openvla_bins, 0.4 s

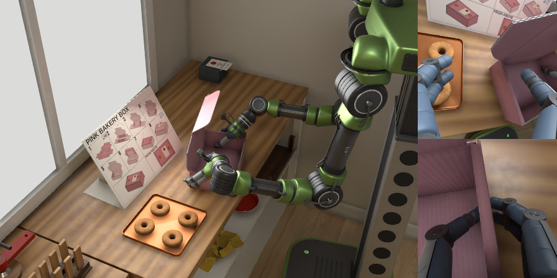R 33 13 2248, -66 46 59, 27 -59 76, 4, tips 0 -10 143, 12 10 146, -12 11 145. L -39 107 1880, -54 14 83, 53 -71 47, 95, tips 0 57 146, 12 -55 147, -12 -55 147. Base. Camera 1414, 0 -79 -61

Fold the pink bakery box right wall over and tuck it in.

98 126 135 128 127 129 0 128 134 124 128 123 125 128 124 126 69 160 137 79 126 90 171 128 123 128 128 132 128 128 132 128 128 128 128
